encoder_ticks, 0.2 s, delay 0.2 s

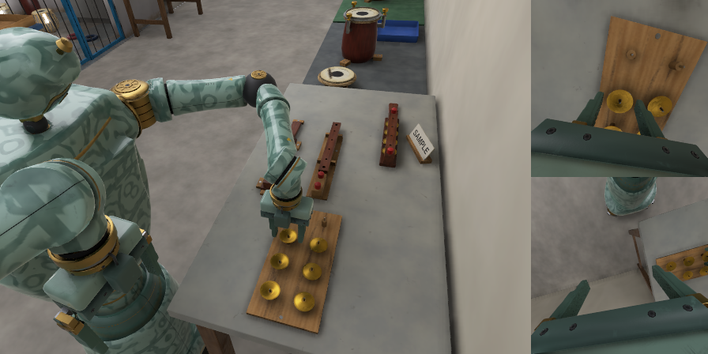R joints 141 45 -99 116 -97 117 -149, 410 -182 272, 0 0 -100, 0 100 0, 110. L joints 101 38 -95 101 119 -102 8, 517 171 42, 0 1 -100, 100 6 0, 55. Torso joints 235. Base. Camera 706 -316 713, -32 66 -68, 92 37 -7
3654,2560,921,3364,946,3380,350,110,3192,2483,968,3197,3401,887,2142,55,235,0,0,2048

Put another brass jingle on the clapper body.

3654,2560,921,3364,946,3380,350,110,3192,2482,968,3195,3403,886,2141,36,235,0,0,2048
